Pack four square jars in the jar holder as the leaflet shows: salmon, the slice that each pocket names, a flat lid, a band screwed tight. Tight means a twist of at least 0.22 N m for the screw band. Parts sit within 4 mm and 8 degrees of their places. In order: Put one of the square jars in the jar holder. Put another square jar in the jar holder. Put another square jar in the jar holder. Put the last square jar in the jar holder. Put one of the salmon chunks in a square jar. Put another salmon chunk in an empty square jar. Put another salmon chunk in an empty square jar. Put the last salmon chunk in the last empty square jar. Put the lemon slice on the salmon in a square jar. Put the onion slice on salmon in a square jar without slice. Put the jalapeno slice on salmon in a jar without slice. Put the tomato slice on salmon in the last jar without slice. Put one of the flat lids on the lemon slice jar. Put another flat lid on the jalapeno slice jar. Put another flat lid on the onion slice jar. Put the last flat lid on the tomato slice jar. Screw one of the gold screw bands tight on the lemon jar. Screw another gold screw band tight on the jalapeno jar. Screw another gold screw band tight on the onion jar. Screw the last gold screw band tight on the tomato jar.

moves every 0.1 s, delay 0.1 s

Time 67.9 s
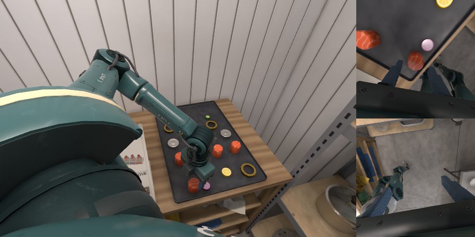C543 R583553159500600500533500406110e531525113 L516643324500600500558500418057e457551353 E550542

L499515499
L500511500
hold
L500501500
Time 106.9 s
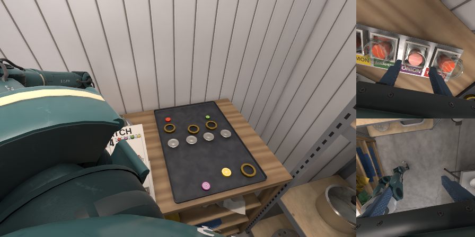C543 R583554159500600500533500406110e531525113 L411635394500600500582500558061e408547326 E550542

L545488497500502500500
L550496496500502500500e504500505
L553500496e507500509
L553500496500501500500e511499513
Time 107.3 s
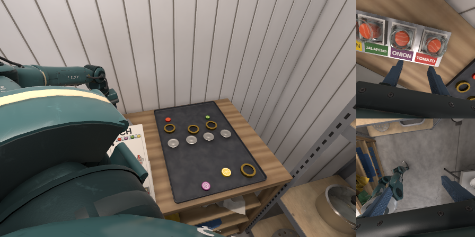C543 R583554159500600500533500406110e531525113 L429629392500600500583500556054e407546326 E550542

L553500496500502500500
L554500495500502499500
L552500494500502500500
L552500494500502500500
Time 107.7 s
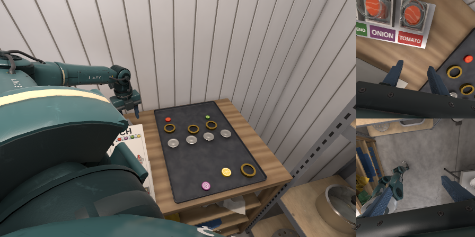C543 R583554159500600500533500406110e531525113 L450629390500600500584500554054e413545332 E550542

L552500492500502499500
L552500489500502499500
L551500486500502500500
L550500484
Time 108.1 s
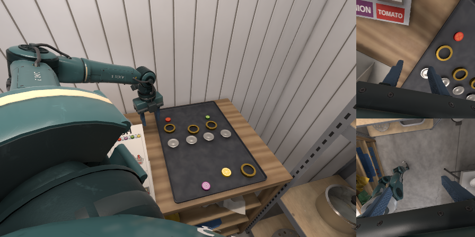C543 R583554159500600500533500406110e531525113 L476629385500600500586500552054e423544340 E550542

L549500482500502500500
L547500480e529496516
L547499477500502500500e531496515
L547499475e531497513
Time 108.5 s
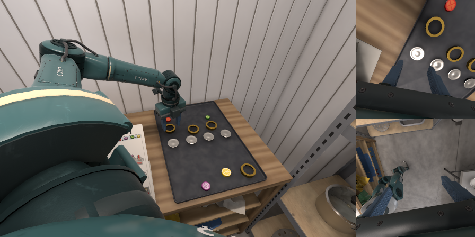C543 R583554159500600500533500406110e531525113 L498629377499600500587500549054e436543347 E550542

L544500473500502499500e532498511
L544500471
L543501470500502500500
L543501470
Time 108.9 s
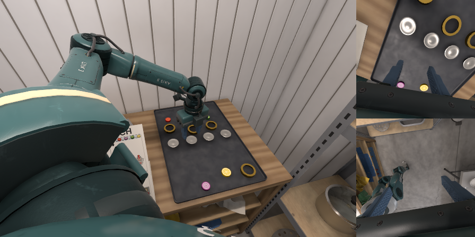C543 R583554159500600500533500406110e531525113 L518629364500600501588500547054e451542352 E550542

L544503471500502500500
L543508471e545504502
L541515472500502499500e546507499
L537523475e543512496
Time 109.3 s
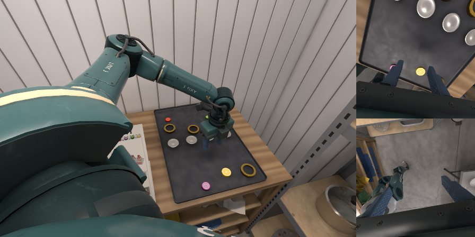C543 R583554159500600500533500406110e531525113 L537631350499600501589500545054e470543354 E550542

L529533480e536517494
L520538486500501500500
L510533493
L503522498
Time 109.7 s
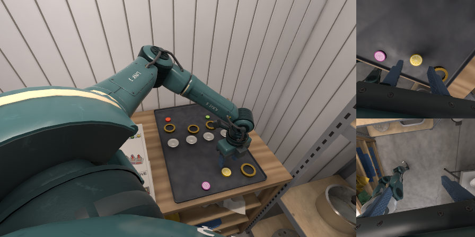C543 R583553159500600500533500406110e531525113 L550644341499600500590500543054e487550352 E550542

L500511500500500499500
hold
hold
hold
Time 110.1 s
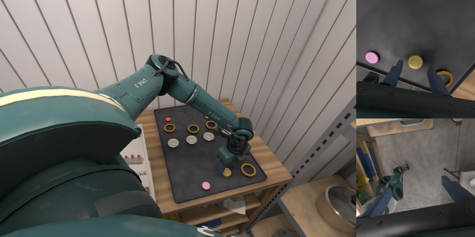C543 R583553159500600500533500406110e531525113 L551650340500600500590500543054e489554350 E550542

L500504500
L500509499
L501514499
L501516499500500500496
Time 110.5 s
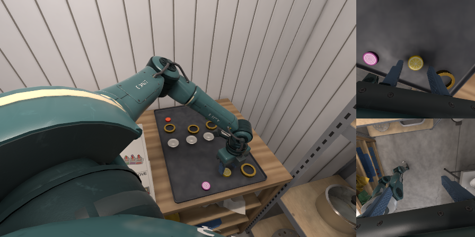C543 R583553159500600500533500406110e531525113 L551653340500600500590500543054e489555350 E550542

L500514499
L500509500
L500504500
L500501500
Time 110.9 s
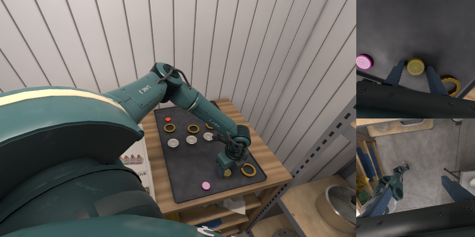C543 R583553159500600500533500406110e531525113 L551658340500600500590500543050e491559349 E550542

hold
L500500500500500500485
hold
hold
hold
